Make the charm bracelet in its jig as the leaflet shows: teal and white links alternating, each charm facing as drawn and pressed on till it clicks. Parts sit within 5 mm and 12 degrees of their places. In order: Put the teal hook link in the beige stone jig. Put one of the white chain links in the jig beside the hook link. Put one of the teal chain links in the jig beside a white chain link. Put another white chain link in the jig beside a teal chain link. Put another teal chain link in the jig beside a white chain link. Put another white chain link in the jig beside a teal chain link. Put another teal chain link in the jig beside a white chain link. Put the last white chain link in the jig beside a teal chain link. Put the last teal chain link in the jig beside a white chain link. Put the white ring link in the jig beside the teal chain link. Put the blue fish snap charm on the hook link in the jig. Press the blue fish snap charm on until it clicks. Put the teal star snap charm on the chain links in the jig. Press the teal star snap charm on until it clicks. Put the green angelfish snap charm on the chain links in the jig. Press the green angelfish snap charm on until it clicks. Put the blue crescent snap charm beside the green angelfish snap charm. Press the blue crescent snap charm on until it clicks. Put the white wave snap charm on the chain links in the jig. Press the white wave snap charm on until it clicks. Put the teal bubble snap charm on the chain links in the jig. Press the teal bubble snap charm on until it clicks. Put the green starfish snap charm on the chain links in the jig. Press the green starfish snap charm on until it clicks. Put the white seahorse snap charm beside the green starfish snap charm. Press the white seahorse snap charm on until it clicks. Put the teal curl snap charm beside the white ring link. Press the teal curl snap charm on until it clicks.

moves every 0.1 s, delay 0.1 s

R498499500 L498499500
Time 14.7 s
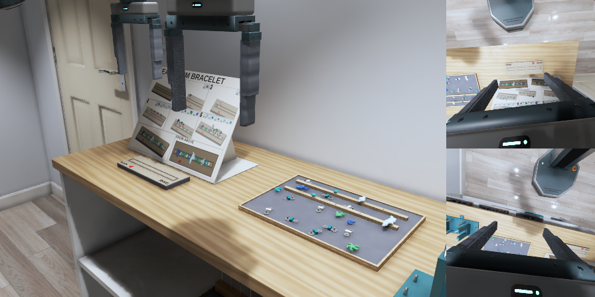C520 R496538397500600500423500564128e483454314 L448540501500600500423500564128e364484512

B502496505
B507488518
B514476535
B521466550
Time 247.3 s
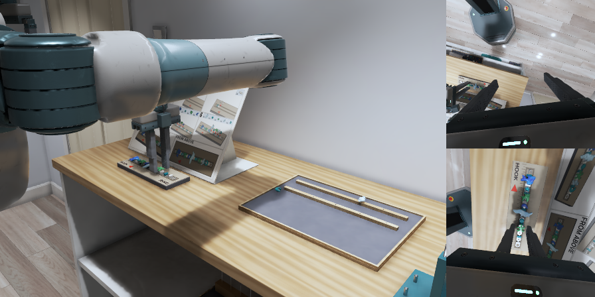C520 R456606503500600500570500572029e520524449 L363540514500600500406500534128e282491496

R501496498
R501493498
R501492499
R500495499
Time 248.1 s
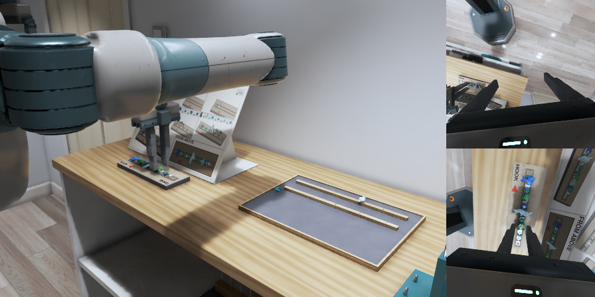C520 R456604503500600500570500572029e520523449 L363540514500600500406500534128e282491496

hold
hold
R501500499
R501504499
R501509499
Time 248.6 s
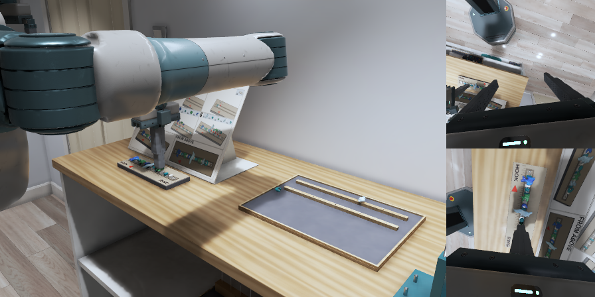C520 R456604503500600500570500572000e520523449 L363540514500600500406500534128e282491496

R500513499
R500516498
R500516498
R501514498
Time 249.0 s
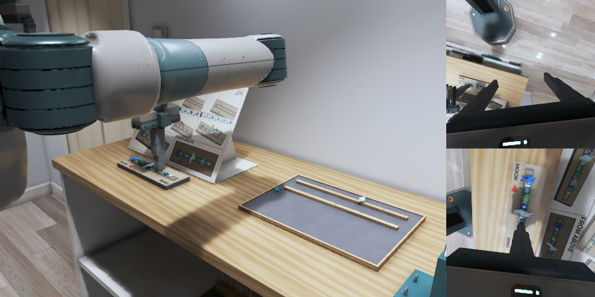C520 R456605503500600501570500572000e520524449 L363539514500600500406500534128e282491496

R501505498
R501497498
R501495498
hold
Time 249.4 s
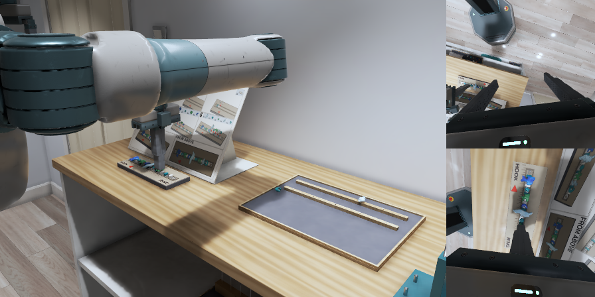C520 R456605503500600500570500572000e520524449 L363540515500600500406500534128e282491497

R500495498
hold
hold
hold
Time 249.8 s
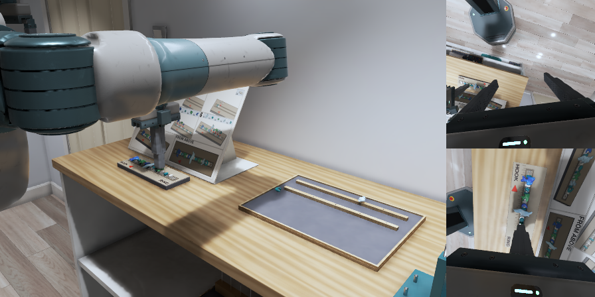C520 R456604503500600500570500572000e520523449 L363539514500600500406500534128e282491496

R496495493500500500534
R493490485
R499486472
R511486462
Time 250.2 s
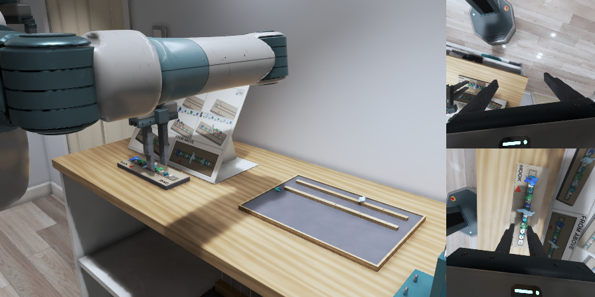C520 R455602500500600500570500572034e520522448 L363540514500600500406500534128e282491496

R529489458e532491469
R543492458e539492458
R553495461e541494451
R557497464
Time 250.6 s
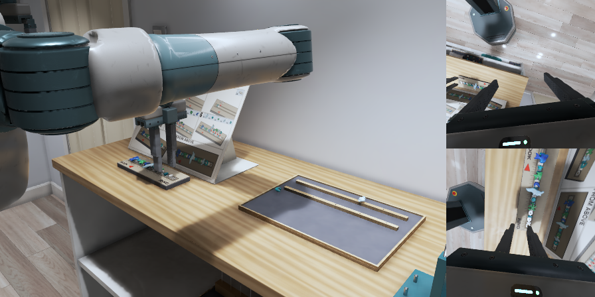C520 R465599487500600500570500572034e530519438 L363539514500600500406500534128e282491496

R559498467
R560498469500501499500
R561499471
R562499472e526499443
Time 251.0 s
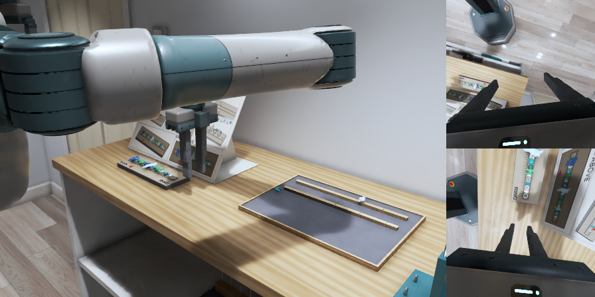C520 R485598476500600501570500571034e544519419 L363539514500600500406500534128e282491496

R563500473e522499444
R563500475e518497446
R563500476
R563500477
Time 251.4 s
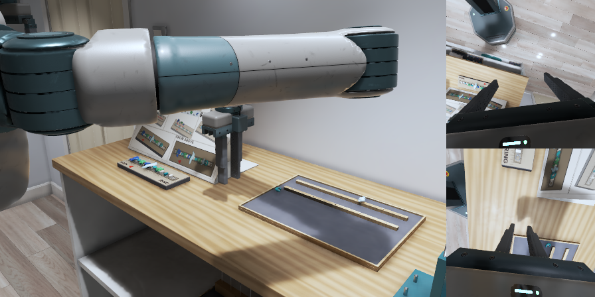C520 R507598466500600500570500571034e552518398 L363540514500600500406500534128e282491496

R564500479
R564500479
R564500481
R564500482e503501469
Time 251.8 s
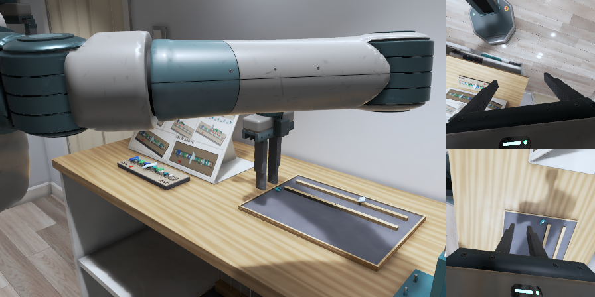C520 R529598459500600500570500571034e556519381 L363539514500600500406500534128e282491496

R565501484e502500475
R565502485e502500481
R565503487e501501487
R566503490500501499500e500501494
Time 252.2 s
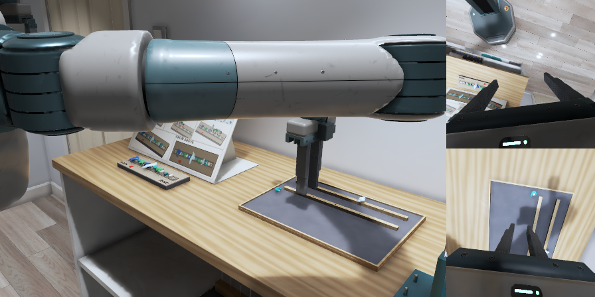C520 R552599454500600500570500571034e557519370 L363539514500600500406500534128e282491496

R565504496e500501504
R563506500
R552508507
R540509511
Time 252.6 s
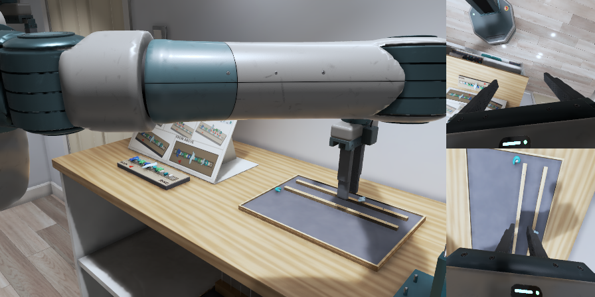C520 R575601452499600500571501571034e557520369 L363539514500600500406500534128e282491496

R525508512
R514506510
hold
R501500503
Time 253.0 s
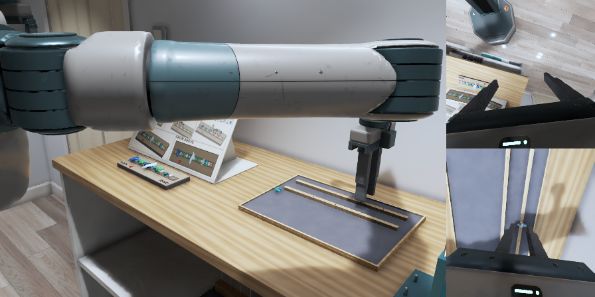C520 R584605456500600500571500571034e557521376 L363539514500600500406500534128e282491496

hold
hold
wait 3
R498498500
hold
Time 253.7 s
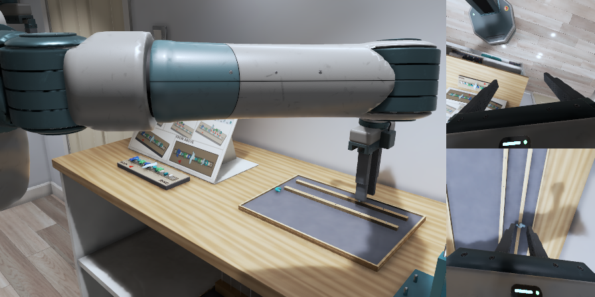C520 R584605456500600500571500571034e556521377 L363539514500600500406500534128e282491496

R498498500
R498498499
hold
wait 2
R499499500
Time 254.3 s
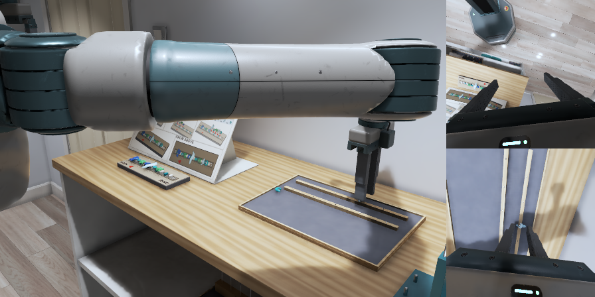C520 R584605456500600500571500571034e556521377 L363539514500600500406500534128e282491496

R499500499
R499502499
R499504499
R499505499
R499504500
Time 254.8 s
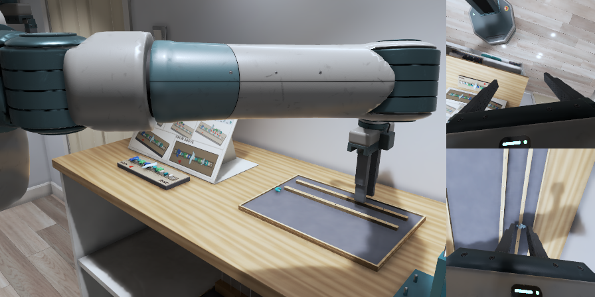C520 R584606456500600500571500571034e556521377 L363539514500600500406500534128e282491496

R499503499
hold
hold
hold
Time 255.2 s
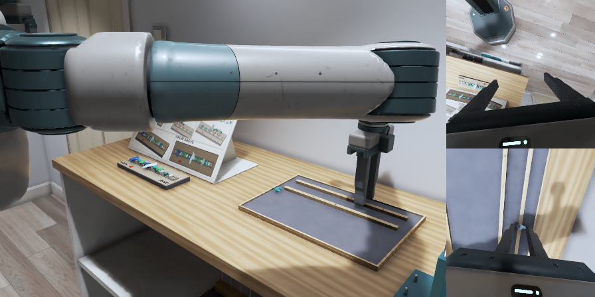C520 R584607456500600500571500571034e556522377 L363539514500600500406500534128e282491496

R499498500500500500466
hold
hold
hold
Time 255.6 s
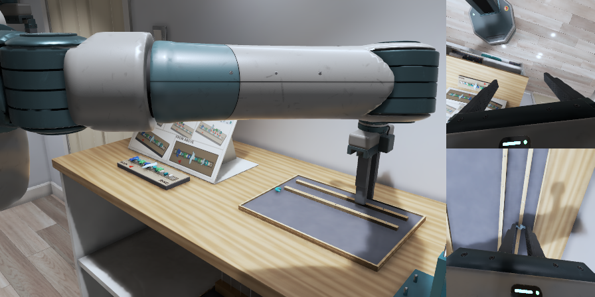C520 R584607457500600500571500571026e556522377 L363539514500600500406500534128e282491496

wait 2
R499491499
R496483498
R485476495500501500500
R470476491
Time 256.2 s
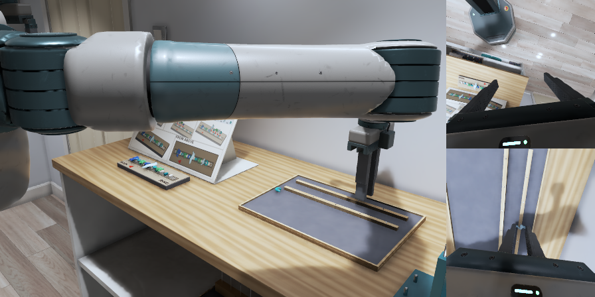C520 R583604456500600500571500571026e556521377 L363539514500600500406500534128e282491496

R452480494500502500500
R440486499500503501500
R432491507500504501500e500495504 Le502500501
R430494512500504501500e499494514
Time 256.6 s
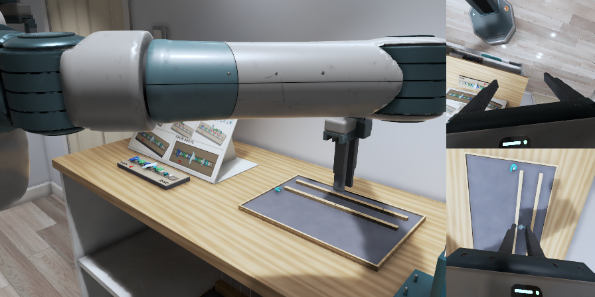C520 R567598455501600500573499569026e557519371 L363539514500600500406500534128e282491496

R429497515499504501500
R429497516500504501500
R430498517500504501500
R431498518500503501500
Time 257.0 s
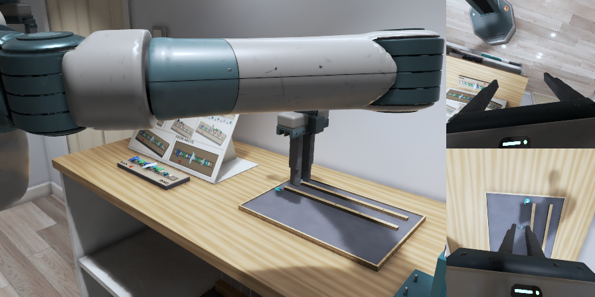C520 R543597461501600500576499565026e556518376 L363539514500600500406500534128e282491496

R431499519500503501500
R431499520500503501500e491499546
R432499521500504501500e488496550
R432500521500504500500
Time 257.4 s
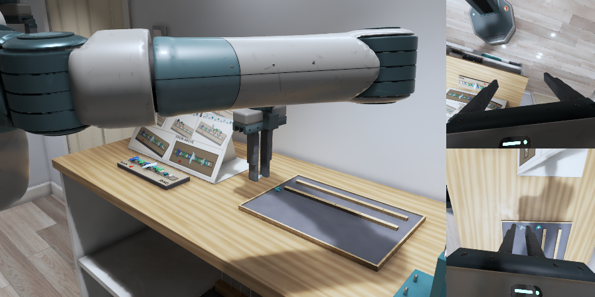C520 R520597468500600500579500562026e555518389 L363539514500600500406500534128e282490496

R433500522500504500500
R433500522500503500500
R434500524500503501500
R434501525501504501500
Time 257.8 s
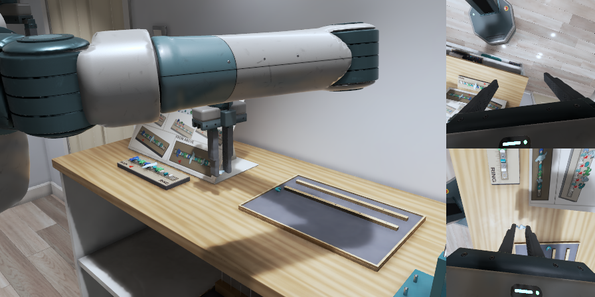C520 R496597476501600499581500558026e549517408 L363539514500600500406500534128e282491496

R434501526501504501500e468501557
R435502527501504501500e463502558
R437503529500503500500e458502557
R441506531500503500500e458506553
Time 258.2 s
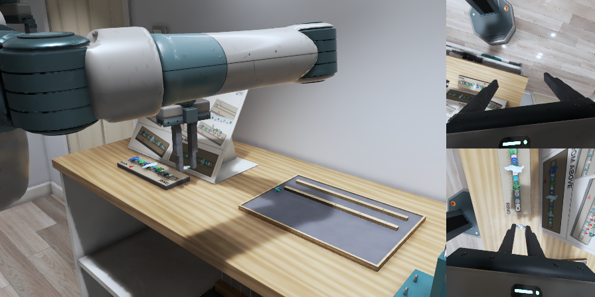C520 R474598486500600500584500554026e539518428 L363539514500600500406500534128e282490496

R455509531501504500500e464508541
R471511529501504501500
R488511521501503501500
R498509512
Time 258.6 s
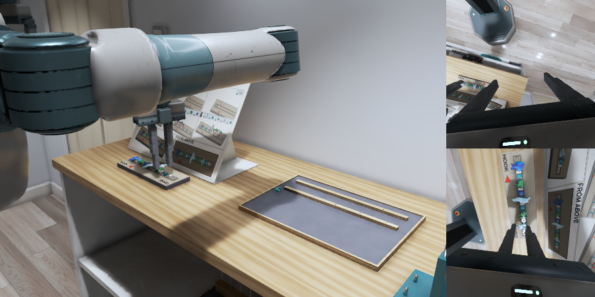C520 R459601497500600499586500550026e525520444 L362540515500600500406500534128e282491496

R502505505501501500500
hold
hold
R501499499
hold
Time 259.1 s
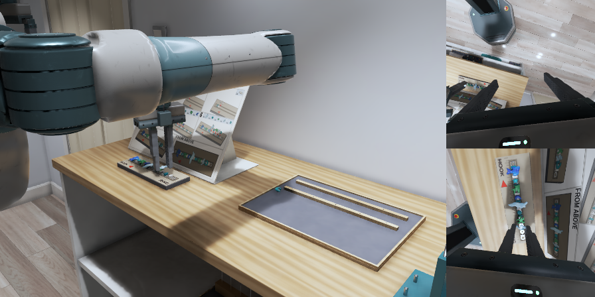C520 R459603499500600500587500549026e524522445 L363539514500600500406500534128e282490496

hold
hold
hold
R502499498
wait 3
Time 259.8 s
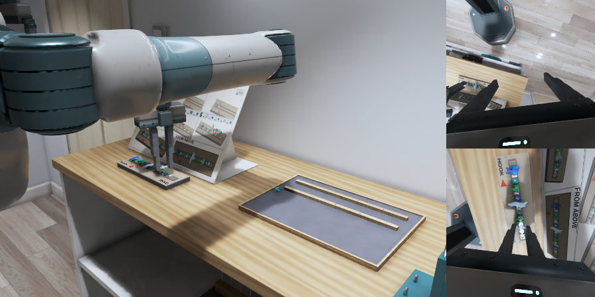C520 R460603499500600500587500549026e524522445 L363540514500600500406500534128e282491496

hold
R500501499
R500503499
R500505499
R501505499
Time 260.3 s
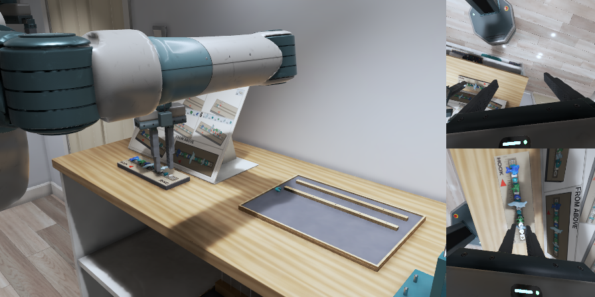C520 R460604499500600500587500549026e524522445 L363540514500600500406500534128e282491496

R501505498
R500504498
R500503498
R500501499
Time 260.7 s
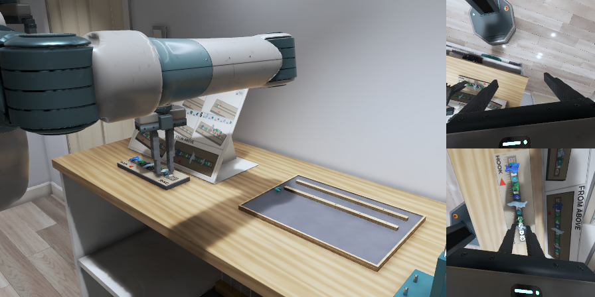C520 R460606499500600500587500549026e524523445 L363539514500600500406500534128e282491496

hold
hold
R500501499500500500510
R500500499500500500508
hold
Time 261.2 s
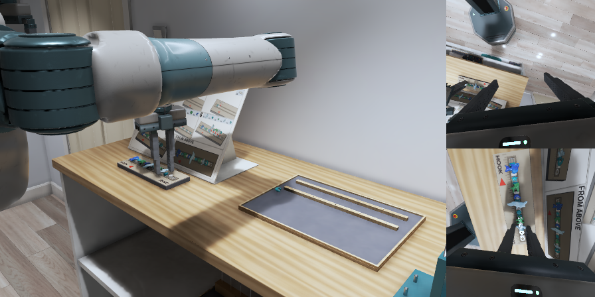C520 R460606499500600500587500549035e524523445 L363540514500600500406500534128e282491496

hold
R500497499
R500493498
R501492498
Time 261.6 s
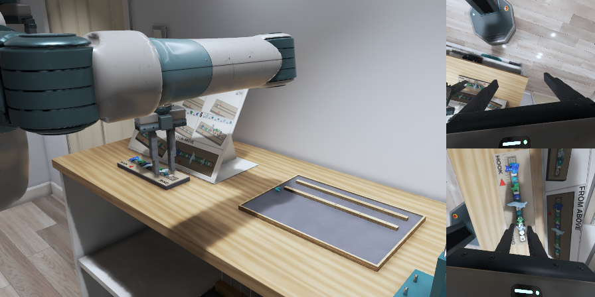C520 R460606499500600500587500549034e524523445 L363540514500600500406500534128e282491496

R501494499
hold
R500498499
hold
hold
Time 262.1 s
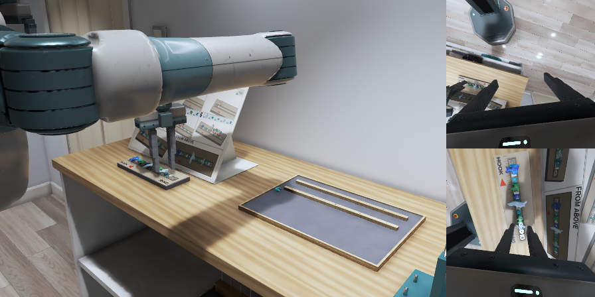C520 R460604499500600500587500549034e524522445 L363540514500600500406500534128e282491496

R500499499500500500466
hold
R500500499
hold
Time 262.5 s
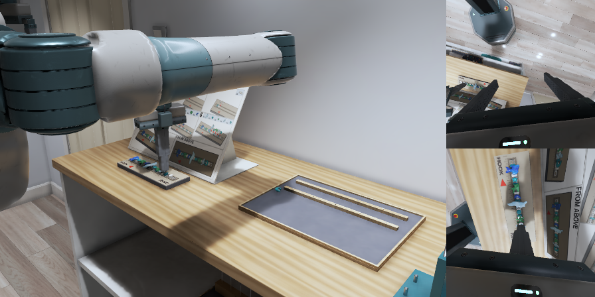C520 R460604499500600500587500549000e524522445 L363540514500600500406500534128e282491496

hold
R500504499
R500508499
R501513499
R501516499
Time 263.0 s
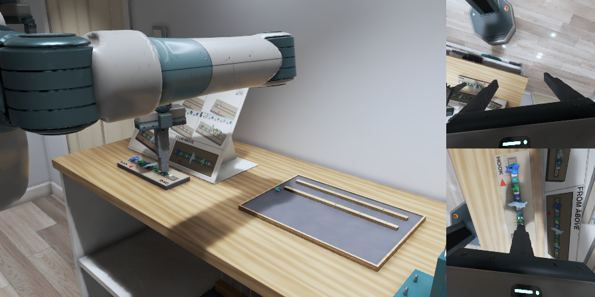C520 R460605499500600500587500549000e524523445 L363539514500600500406500534128e282490496

R501516499
R501514499
R501505499
R501496498
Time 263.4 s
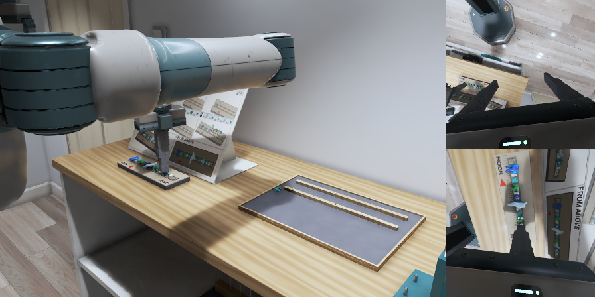C520 R460605499500600501587499549000e524523445 L363539514500600500406500534128e282491496

R501495498
R501495498
hold
hold
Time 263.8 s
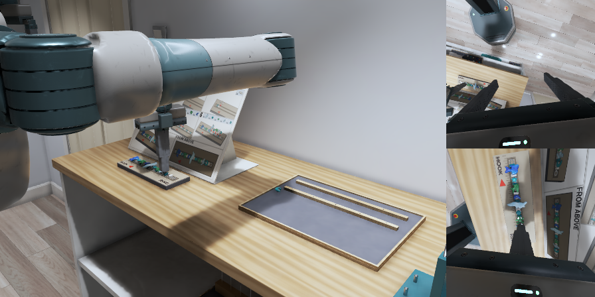C520 R460605499500600500587500549000e524523445 L363540515500600500406500534128e282491496

hold
hold
R495495494501498501526
R491490487502496501500
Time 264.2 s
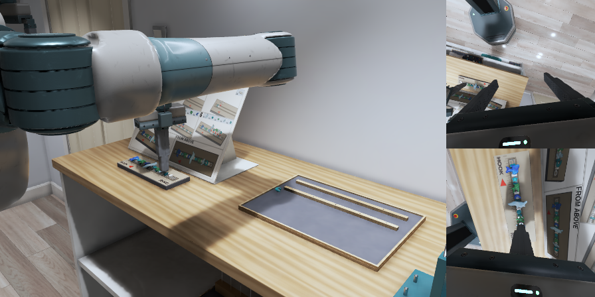C520 R460604499500600500587500549000e524522445 L363539514500600500406500534128e282491496

R493485474503494502500
R501484464503492502500e520490480
R518487459503491502500
R535492460503491503500
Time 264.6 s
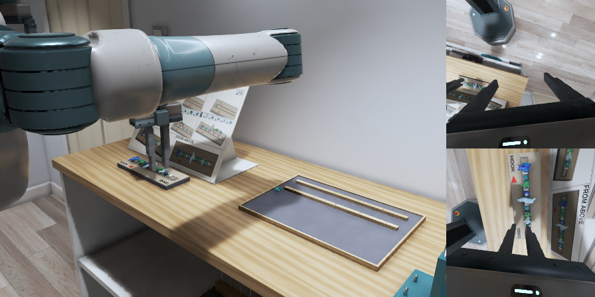C520 R458600492498600503584500555026e528520441 L363540514500600500406500534128e282490496

R548496464503491503500
R555497469503491503500
R558499473503491503500
R559499477503491503500e532500436
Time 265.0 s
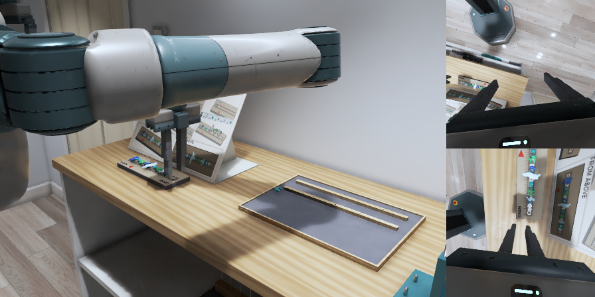C520 R472598480495600507577500564026e542520423 L363539514500600500406500534128e282491496

R560500480502491503500e526499439
R561501483502491503500e521499442
R561501486503491503500
R562502489503491503500
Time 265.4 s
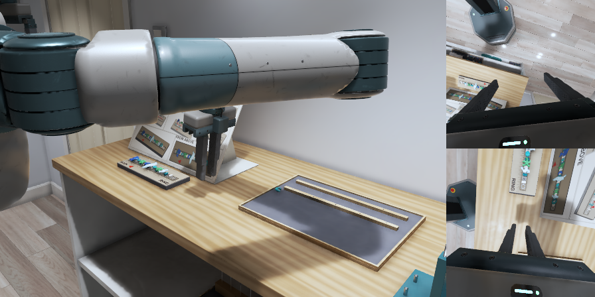C520 R493598472490599509570500572026e552520400 L363539514500600500406500534128e282490496

R562503493503491502500
R562504496503491502500
R561505502503491503500
R558507508503491503500
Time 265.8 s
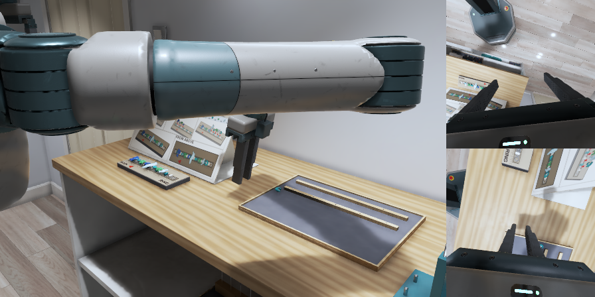C520 R517600470484598512560500580026e556521381 L363539514500600500406500534128e282491496

R548509514502491503500
R536510516502491502500
R522508514502492502500
R512506509502495501500
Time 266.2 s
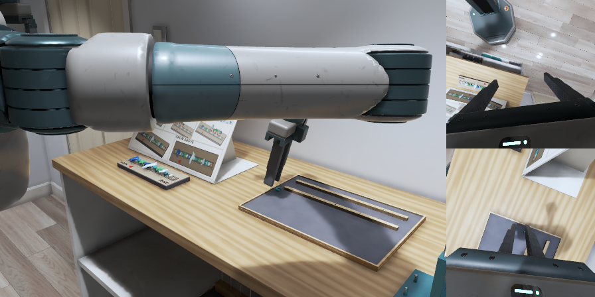C520 R532602473479597512552501585026e556523382 L363539514500600500406500534128e282491496

R505503505
R501500502501499500500
hold
R499499499
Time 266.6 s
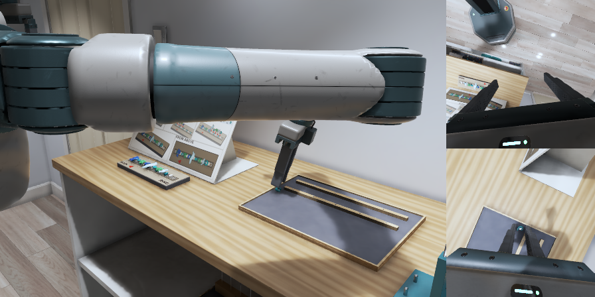C520 R535604476477597513548500588026e556524384 L363539514500600500406500534128e282490496

Re500496503
hold
hold
hold
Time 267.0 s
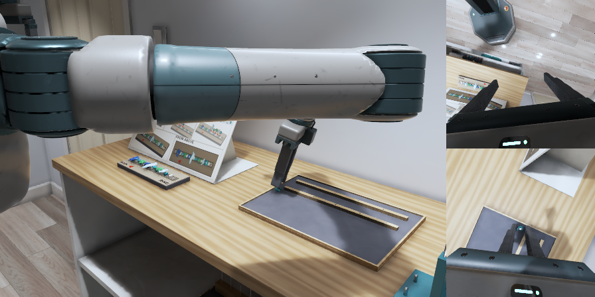C520 R535604476477597513548500588026e556523384 L363540514500600500406500534128e282491496

hold
R499500499
R499502499
R499503499500501500500
R499504500
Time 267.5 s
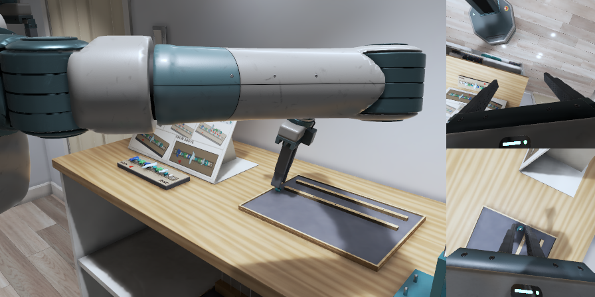C520 R535605476477597513548500588026e556523384 L363539514500600500406500534128e282491496

R498505500
R498506500
R498506500
R498505500
